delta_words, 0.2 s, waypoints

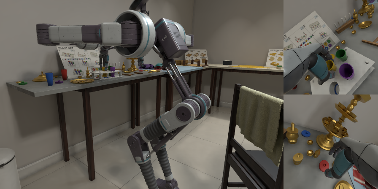R -6 154 2063, 0 100 2, -31 -2 95, 60, tips 21 18 153, 34 98 154, 9 98 155. L -320 144 1528, 0 100 3, 55 2 -83, 31, tips 20 -33 153, 34 -84 154, 8 -84 154. Base. Camera 1047, 0 24 97, 100 0 0

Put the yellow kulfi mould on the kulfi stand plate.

R right 0 open 1t500500500 L right 0 close 14t500499500i500501500m500501500 B500500500
